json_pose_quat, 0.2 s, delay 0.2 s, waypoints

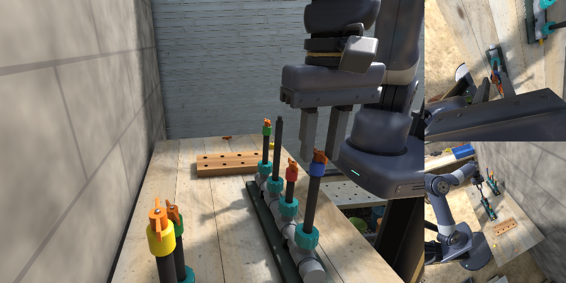R 451 344 248, -1 0 -100, 100 0 -1, 27. Base. Camera 628 636 401, -7 -92 -39, -99 10 -4
{"arm": {"position": [0.451, 0.344, 0.248], "rotation": [0.004, -0.708, -0.706, 0.001], "gripper": 0.027}, "base": [0.000, 0.000, 0.000]}

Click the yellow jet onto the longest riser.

{"arm": {"position": [0.451, 0.344, 0.250], "rotation": [-0.002, -0.708, -0.706, 0.001], "gripper": 0.029}}
